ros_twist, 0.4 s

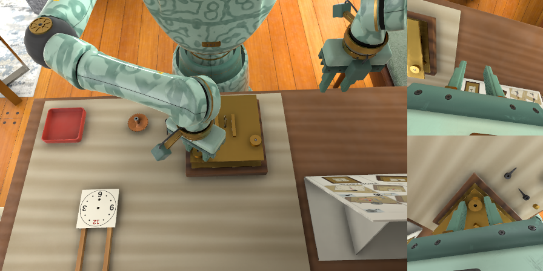R 560 -41 99, 0 0 -100, -56 -83 0, 36. L 446 262 175, 0 0 -100, 0 100 0, 36. Base. Camera 818 -17 706, -44 -2 -90, 2 100 -3

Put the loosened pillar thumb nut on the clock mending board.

right_twist: {linear: {x: -0.001, y: -0.001, z: -0.001}, angular: {x: 0.00, y: 0.00, z: -0.02}}
right_gripper: {position: 0.036}
left_twist: {linear: {x: 0.000, y: 0.000, z: 0.000}, angular: {x: 0.00, y: 0.00, z: 0.00}}
left_gripper: {position: 0.036}
cmd_vel: {linear: {x: 0.000, y: 0.000}, angular: {z: 0.000}}
